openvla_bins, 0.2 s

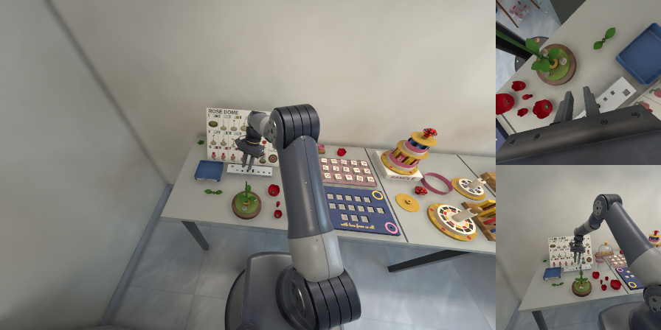R -5 5 816, -20 85 50, -84 -41 36, 22. Base. Head 6 50. Camera 779, 0 -64 -77

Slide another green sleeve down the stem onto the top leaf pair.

127 124 155 140 149 141 50 128 128 128 128 128
